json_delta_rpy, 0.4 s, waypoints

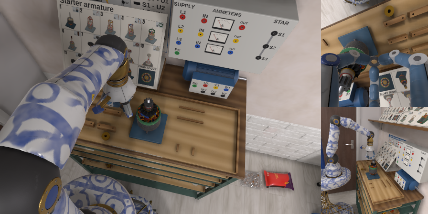R 427 11 191, 0 0 -100, 76 65 0, 17, tips 0 -17 133, 14 8 133, -15 8 133. Base. Camera 120 -158 797, 48 7 -87, 22 -97 4

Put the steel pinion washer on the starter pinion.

{"arm": {"position": {"x": 20.7, "y": -67.8, "z": 58.7}, "rotation": {"roll": -0.2, "pitch": 0.5, "yaw": 0.0}, "grip": 0.02, "thumb": {"thumb_x": 0.0, "thumb_y": 2.7, "thumb_z": -1.6}, "index": {"index_x": -4.7, "index_y": -2.5, "index_z": -2.4}, "middle": {"middle_x": 4.1, "middle_y": -2.4, "middle_z": -2.6}}, "base": {"forward": 0.0, "left": 0.1, "turn_left": 0.0}}
